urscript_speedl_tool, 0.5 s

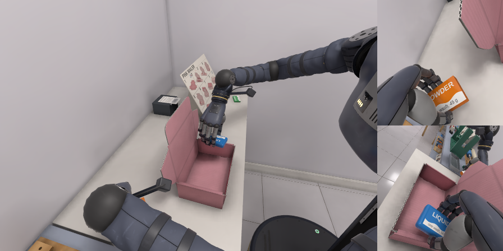R 84 431 539, -1 100 -2, -48 -3 -88, 47, tips 15 15 124, 21 77 125, 4 77 125, -12 77 122, -27 73 109. L -177 468 277, -1 100 2, 44 2 -90, 51, tips 15 -14 124, 21 -80 125, 4 -80 125, -12 -80 121, -27 -76 109. Base. Camera 543, -2 56 83, 100 4 0

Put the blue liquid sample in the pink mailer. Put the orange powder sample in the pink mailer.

speedl(in_tool([0.009, 0.074, 0.133, 0.00, 0.00, -0.29]), a=5) # right
rq_move(170) # right
set_thumb([0.000, 0.000, 0.000]) # right
set_index([0.000, 0.000, 0.000]) # right
set_middle([0.000, 0.000, 0.000]) # right
set_ring([0.000, 0.000, 0.000]) # right
set_little([0.000, 0.000, 0.000]) # right
speedl(in_tool([0.000, 0.000, 0.000, 0.00, 0.00, 0.00]), a=5) # left
rq_move(158) # left
set_thumb([-0.003, -0.002, -0.001]) # left
set_index([0.000, 0.000, 0.000]) # left
set_middle([0.000, 0.000, 0.000]) # left
set_ring([0.000, 0.000, 0.000]) # left
set_little([0.000, 0.000, 0.000]) # left
set_base([0.000, 0.000, 0.000])
